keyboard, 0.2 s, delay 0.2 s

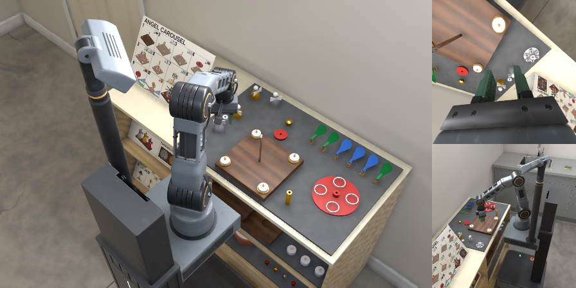R 2 1211 1160, 0 100 0, -100 0 1, 36. Base. Camera 1421, -2 76 65, 100 2 0

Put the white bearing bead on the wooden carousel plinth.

> a1 r5 w53 e10
